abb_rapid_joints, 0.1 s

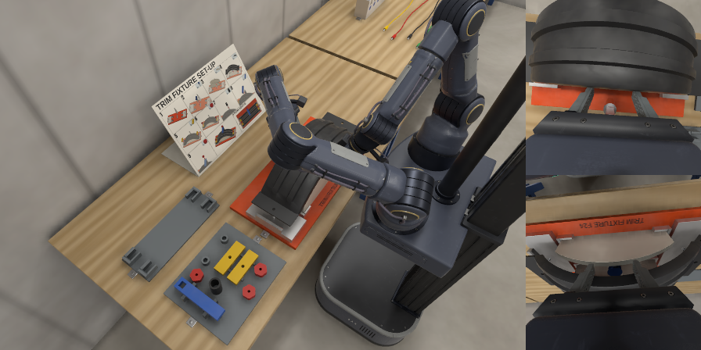R joints -64 42 3 113 -49 46 103, 296 120 155, 41 -1 -91, 0 100 -1, 70. L joints 17 58 53 78 -45 98 -134, 461 122 157, -42 -1 -91, -1 100 0, 70. Torso joints 580. Base. Camera 66 834 1046, 35 -48 -80, -81 -58 -1
T_ROB_R: MoveAbsJ [-64.4,41.9,3.0,112.7,-48.5,45.7,103.3], vmax, fine, tool0;
T_ROB_R: g_MoveTo 70.0;
T_ROB_L: MoveAbsJ [17.2,58.4,53.4,78.0,-45.4,98.1,-134.2], vmax, fine, tool0;
T_ROB_L: g_MoveTo 70.0;
Set_torso [579.9];
Set_base [0.0,0.0,0.0];

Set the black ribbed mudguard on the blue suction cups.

T_ROB_R: MoveAbsJ [-64.8,42.9,2.2,112.8,-49.9,44.6,104.3], vmax, fine, tool0;
T_ROB_L: MoveAbsJ [17.3,58.9,53.1,78.7,-45.6,97.8,-134.3], vmax, fine, tool0;
T_ROB_L: g_MoveTo 69.8;
Set_base [-0.1,0.1,0.0];
